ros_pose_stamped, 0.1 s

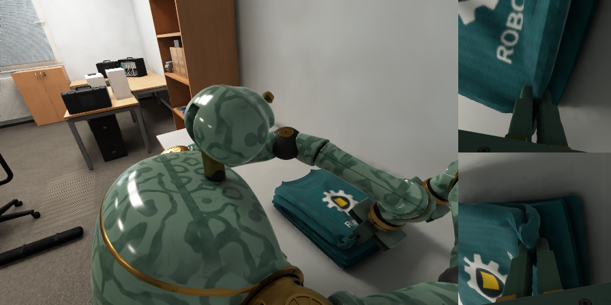R 669 -86 92, 0 50 -87, 0 -87 -50, 7. L 483 -90 94, 4 37 -93, 0 -93 -37, 7. Base. Camera 11 -322 623, 38 79 -48, 88 -47 -9
right_pose: {position: {x: 0.6685, y: -0.0860, z: 0.0920}, orientation: {x: -0.966, y: -0.003, z: 0.002, w: 0.257}}
right_gripper: {position: 0.0070}
left_pose: {position: {x: 0.4832, y: -0.0905, z: 0.0936}, orientation: {x: -0.982, y: 0.003, z: -0.018, w: 0.188}}
left_gripper: {position: 0.0067}
base: {forward: 0.0000, left: 0.0000, turn_left: 0.000}

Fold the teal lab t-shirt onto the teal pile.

right_pose: {position: {x: 0.6672, y: -0.0892, z: 0.0882}, orientation: {x: -0.966, y: -0.003, z: 0.002, w: 0.258}}
right_gripper: {position: 0.0052}
left_pose: {position: {x: 0.4820, y: -0.0965, z: 0.0900}, orientation: {x: -0.983, y: 0.002, z: -0.017, w: 0.183}}
left_gripper: {position: 0.0053}
base: {forward: 0.0000, left: -0.0001, turn_left: 0.000}
